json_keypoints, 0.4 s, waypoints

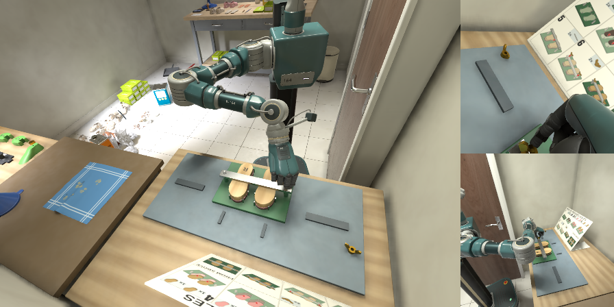R 560 -91 96, -1 1 -100, 99 14 -1, 5, tips 15 32 125, 15 61 126, 7 44 69, -10 41 61, -21 40 55. Base. Camera 976 -195 647, -71 -10 -70, -2 99 -12
{"arm": {"points": [561.4, -92.0, 216.4, 547.8, -93.1, 96.5, 572.7, -89.6, 96.2], "thumb": [15.3, 32.4, 124.5], "index": [15.2, 61.3, 126.3], "middle": [6.7, 43.9, 69.2], "ring": [-10.0, 41.2, 61.5], "little": [-21.3, 40.1, 55.4]}, "base": [0.0, 0.0, 0.000]}

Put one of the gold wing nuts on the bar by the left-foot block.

{"arm": {"points": [560.9, -92.2, 209.0, 549.9, -93.0, 89.1, 569.7, -90.2, 88.9], "thumb": [16.3, 35.4, 123.5], "index": [16.2, 57.3, 125.3], "middle": [6.6, 43.9, 68.8], "ring": [-10.0, 41.4, 61.2], "little": [-20.8, 40.4, 55.1]}, "base": [0.1, 0.0, 0.000]}
